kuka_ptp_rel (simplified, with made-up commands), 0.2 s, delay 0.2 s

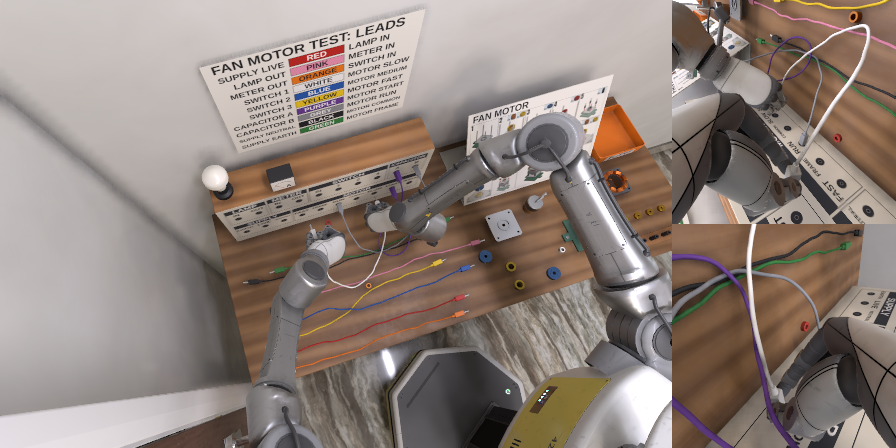R joints 102 47 -126 103 -145 41 -146, 680 -242 65, 51 -58 -63, 50 80 -33, 1, tips 17 39 134, 17 63 135, 7 49 68, -11 47 60. L joints 104 40 -122 87 -4 13 32, 730 -31 197, 75 -21 -63, 50 80 32, 0, tips 17 -38 134, 17 -61 136, 7 -49 68, -11 -46 60. Torso joints 754. Base. Camera 480 174 1187, 22 -25 -94, -77 -64 -1

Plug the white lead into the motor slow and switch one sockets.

R: PTP_REL {A1 0.05, A2 0.03, A3 -0.26, A4 -0.74, A5 0.28, A6 -0.78, A7 -0.41}
R: GRIP(0.0)
L: GRIP(0.2)
